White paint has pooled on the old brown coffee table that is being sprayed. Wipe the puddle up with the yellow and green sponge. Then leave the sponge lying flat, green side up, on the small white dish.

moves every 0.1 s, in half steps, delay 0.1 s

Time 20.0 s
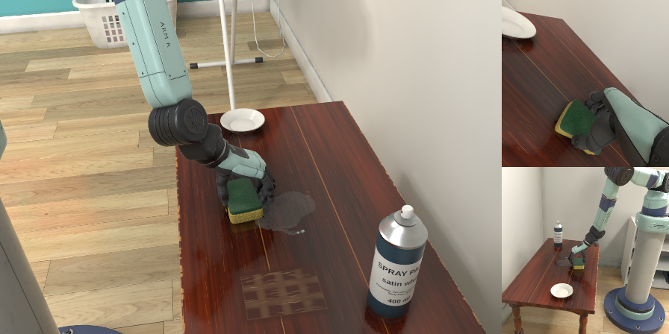C537 R491655435500600500592500539049t516511625i521575626m504574625r487571622l472585609e443518456

R512502472
R513502471
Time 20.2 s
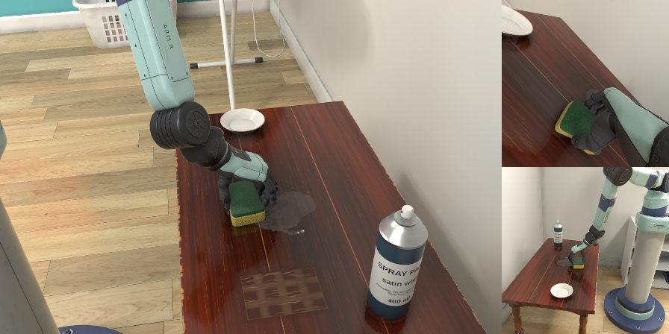C537 R492655433500600500592500539049t516511625i521575626m504574625r487571622l472585609e445518455

R515500471
R518490474e514496488
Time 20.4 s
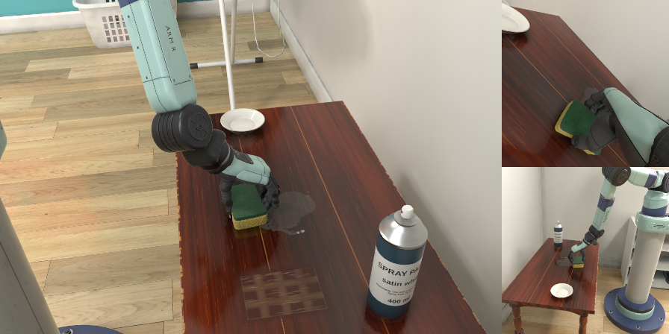C537 R493655431500600500592500539049t516511625i521575626m504574625r487571622l472585609e447518454

R525480474
R540476470
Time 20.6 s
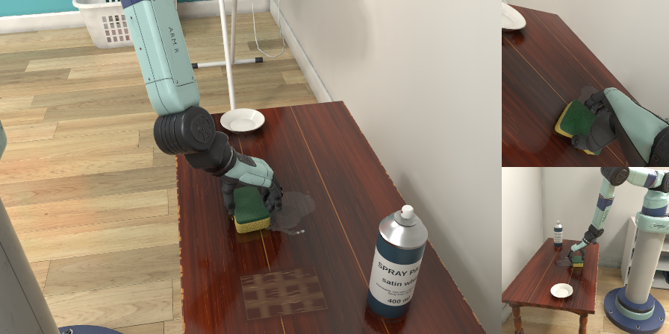C537 R494654429500600500592500539049t516511625i521575626m504574625r487571622l472585609e448518453

R559478463
R581486451
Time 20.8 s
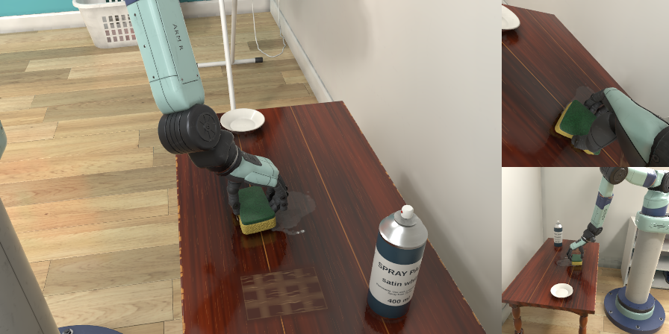C537 R497652426500600500592500539049t516511625i521575626m504574625r487571622l472585609e450517451

R596492443
R599498442e560506432
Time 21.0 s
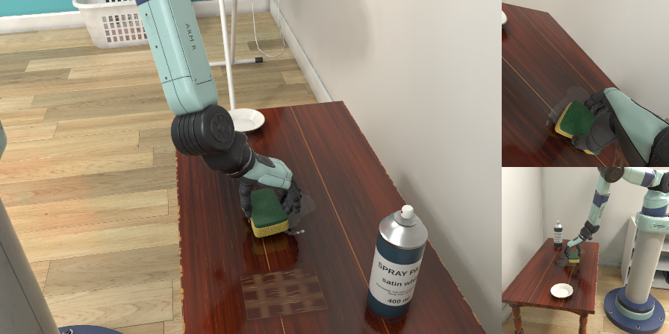C537 R504651423500600500592500539049t516511625i521575626m504574625r487571622l472585609e454516447

R586504449e551512442
R563516465e535522460
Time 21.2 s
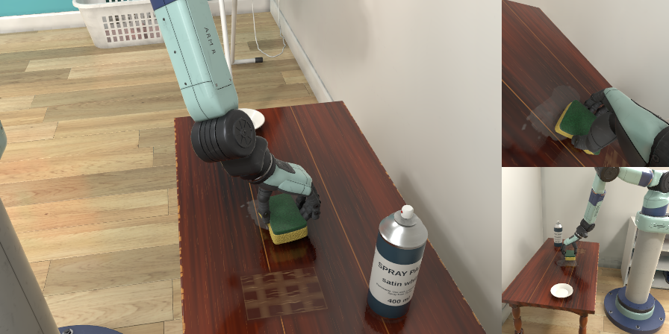C537 R512651418500600500592500539049t516511625i521575626m504574625r487571622l472585609e460516441

R538524478e523528473
R516524496e509524492
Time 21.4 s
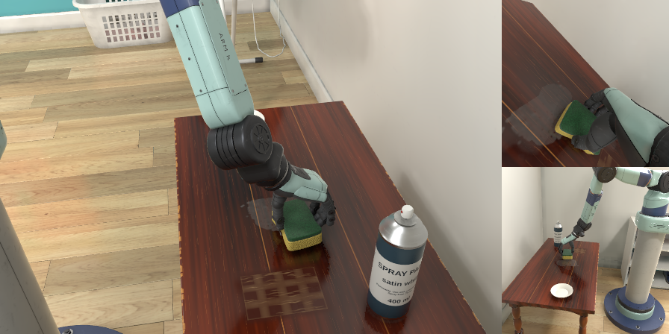C537 R517652415500600500592500539049t516511625i521575626m504574625r487571622l472585609e463517437

R503518511
R497508522
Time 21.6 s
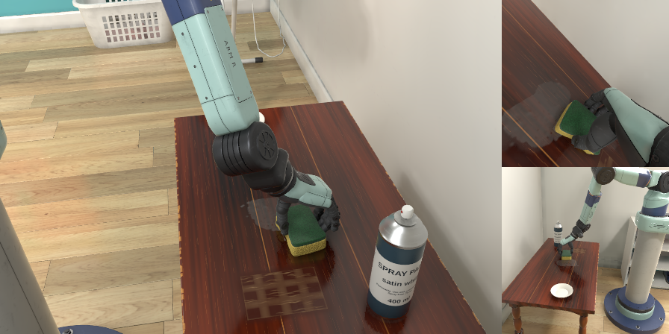C537 R518654415500600500592500539049t516511625i521575626m504574625r487571622l472585609e464519436

R494504527
R491502529
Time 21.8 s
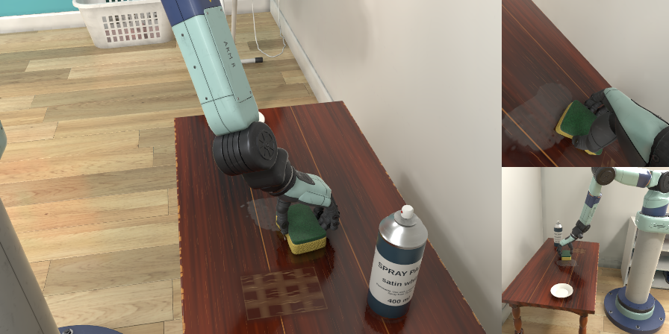C537 R518655416500600500592500539049t515511625i521575626m504574625r487571622l472585609e464520436

R491502531
R491502531
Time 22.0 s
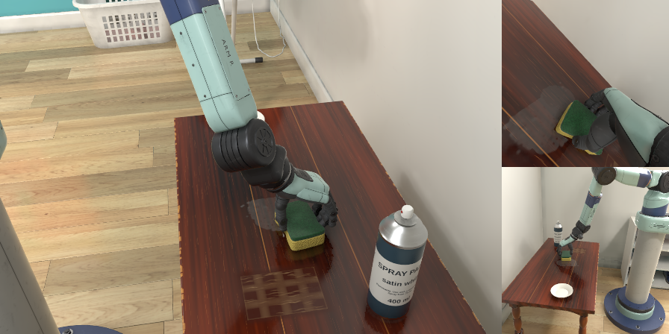C537 R517655419500600500592500539049t515511625i521575626m504574625r487571622l472585609e463520438

R491498529
R492480527
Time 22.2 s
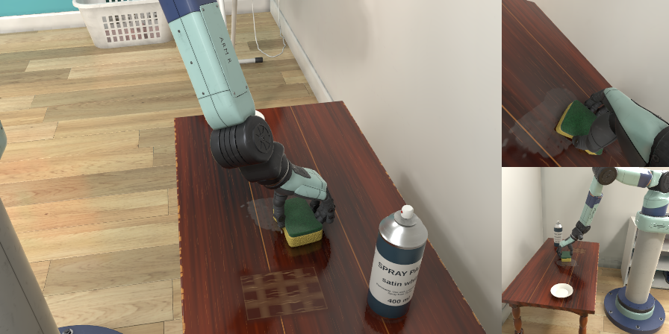C537 R516655421500600500592500539049t515511625i521575626m504574625r487571622l472585609e462519439

R492462527
R493448523
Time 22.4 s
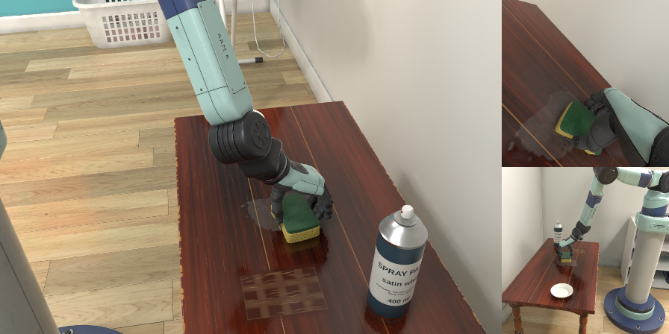C537 R516654423500600500592500539049t515511625i521575626m504574625r487571622l472585609e461519440

R493448517e480450511
R497462511
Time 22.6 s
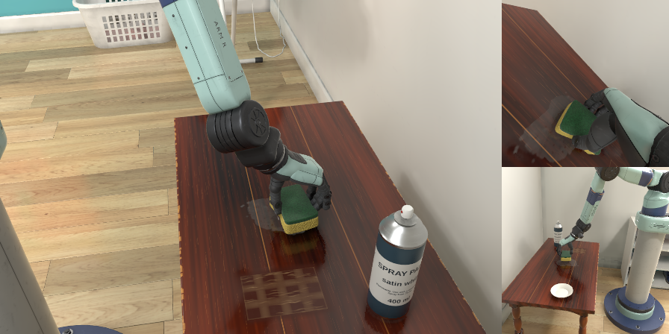C537 R515649425500600500592500539049t515511625i521575626m504574625r487571622l472585609e460514441

hold
hold
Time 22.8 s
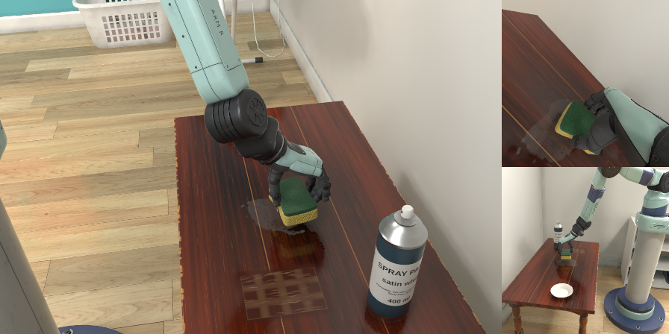C537 R515646426500600500592500539049t515511625i521575626m504574625r487571622l472585609e458511442

hold
hold
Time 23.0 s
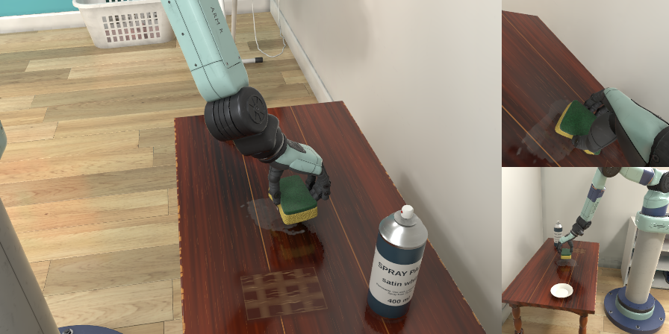C537 R515646426500600500592500539049t515511625i521575626m504574625r487571622l472585609e458510442

R494498519
R487496542
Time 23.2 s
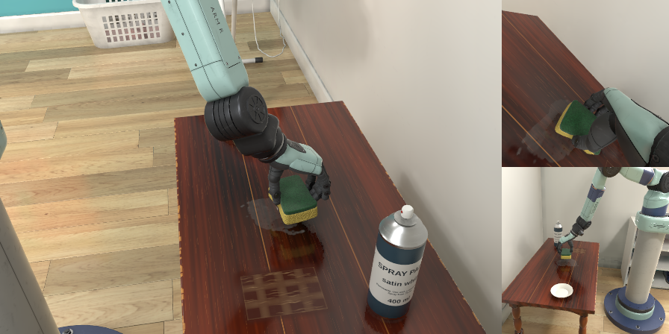C537 R515646426500600500592500539049t515511625i521575626m504574625r487571622l472585609e458510442

R476494579
R466494605
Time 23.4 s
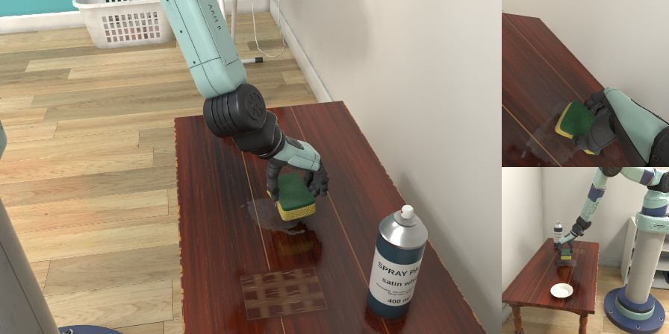C537 R514645430500600500592500539049t515511625i521575626m504574625r487571622l472585609e457510443

R460492626e424490567
R457492635
